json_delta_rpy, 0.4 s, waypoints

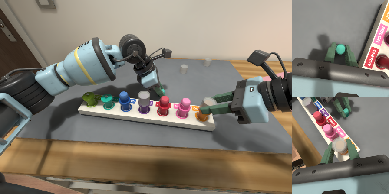R 471 -123 101, 29 65 -70, 91 -42 -2, 35. L 578 13 31, 11 -49 -87, -98 -21 0, 25. Base. Head 10 46. Camera 218 14 368, 68 12 -72, 17 -98 0

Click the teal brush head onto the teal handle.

{"right": {"position": {"x": 0.2, "y": 0.1, "z": -2.1}, "grip": 0.43}, "left": {"position": {"x": 0.3, "y": 0.0, "z": -0.8}, "grip": 0.00}, "base": {"forward": 0.1, "left": 0.1, "turn_left": 0.0}, "head": {"pan": 0.0, "tilt": -0.1}}
